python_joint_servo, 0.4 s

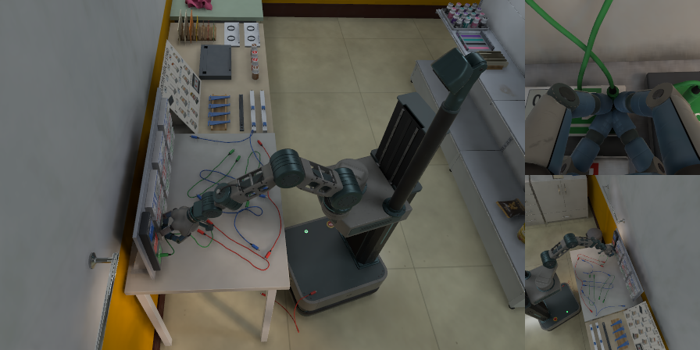R joints -45 53 46 84 8 7 -38, 797 -17 895, 65 -23 -73, 72 50 48, 3, tips 0 -14 155, 16 0 156, 0 9 153, -9 0 153. Torso joints 577. Base. Camera 750 764 2189, -23 -57 -79, -94 33 4
arm.servo_j([-0.779, 0.918, 0.810, 1.467, 0.139, 0.116, -0.659])
arm.gripper.move(0.003)
arm.move_thumb(0.000, -0.014, 0.155)
arm.move_index(0.016, 0.000, 0.156)
arm.move_middle(0.000, 0.009, 0.153)
arm.move_ring(-0.009, 0.000, 0.153)
torso.move(0.577)
base.move(0.000, 0.000, 0.000)

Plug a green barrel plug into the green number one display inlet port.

arm.servo_j([-0.789, 0.931, 0.789, 1.490, 0.134, 0.116, -0.658])
arm.gripper.move(0.035)
arm.move_thumb(0.000, -0.029, 0.158)
arm.move_index(0.029, 0.000, 0.158)
arm.move_middle(0.000, 0.027, 0.159)
arm.move_ring(-0.026, 0.000, 0.158)
